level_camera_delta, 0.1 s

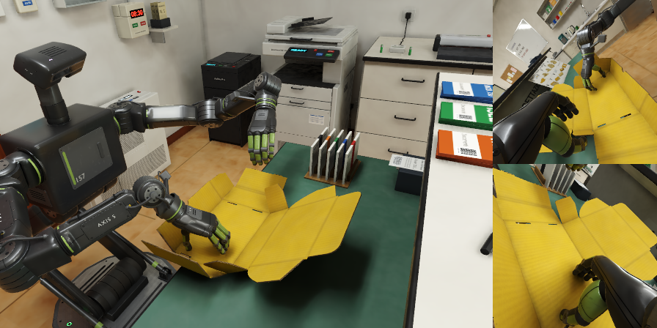R -137 643 661, 1 100 0, 100 -1 8, 70, tips 14 3 124, 21 86 125, 3 91 125, -13 90 122, -28 92 108. L 14 507 867, 4 97 -24, 28 22 93, 45, tips 15 -17 124, 21 -77 126, 4 -77 125, -12 -78 122, -28 -80 109. Base. Camera 1460, -2 52 85, 100 5 0

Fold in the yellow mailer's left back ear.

R498512500500500501498t501502501i500502500m501499501r500500500l500500500 L510504491495515492498t500500500i500500500m500502500r500502500l500502500
